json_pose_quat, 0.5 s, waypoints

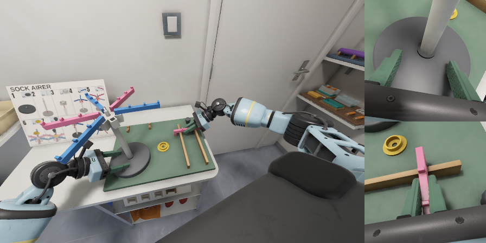R 570 -246 52, 19 78 -59, 97 -24 0, 11. L 529 78 60, 24 -78 -58, -96 -29 0, 70. Base. Head -26 43. Camera 176 -36 526, 66 -32 -68, -43 -90 0
{"right": {"position": [0.570, -0.246, 0.052], "rotation": [0.278, -0.701, -0.551, -0.356], "gripper": 0.011}, "left": {"position": [0.529, 0.078, 0.060], "rotation": [0.275, 0.713, -0.529, 0.370], "gripper": 0.070}, "base": [0.000, 0.000, 0.000], "head": [-0.446, 0.746]}

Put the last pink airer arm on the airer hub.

{"right": {"position": [0.582, -0.203, 0.229], "rotation": [0.222, -0.779, -0.433, -0.396], "gripper": 0.000}}
